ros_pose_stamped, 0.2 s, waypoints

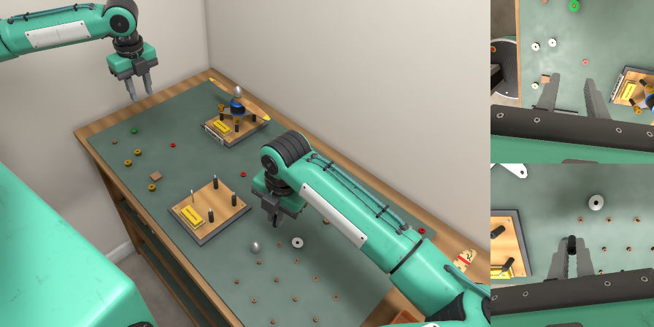R 491 -112 120, 0 0 -100, 0 -100 0, 11. L 539 366 217, 0 0 -100, 99 -17 0, 35. Base. Camera 109 -305 769, 54 40 -74, 61 -79 1
right_pose: {position: {x: 0.4906, y: -0.1118, z: 0.1196}, orientation: {x: 1.000, y: -0.002, z: -0.002, w: 0.001}}
right_gripper: {position: 0.0115}
left_pose: {position: {x: 0.5394, y: 0.3656, z: 0.2171}, orientation: {x: -0.764, y: -0.645, z: 0.000, w: 0.001}}
left_gripper: {position: 0.0349}
base: {forward: 0.0000, left: 0.0000, turn_left: 0.000}

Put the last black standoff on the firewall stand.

right_pose: {position: {x: 0.4654, y: 0.0200, z: 0.1596}, orientation: {x: 1.000, y: -0.009, z: 0.001, w: 0.002}}
right_gripper: {position: 0.0003}
left_pose: {position: {x: 0.5399, y: 0.3663, z: 0.2166}, orientation: {x: -0.769, y: -0.640, z: 0.000, w: 0.004}}
base: {forward: -0.0001, left: 0.0001, turn_left: 0.000}
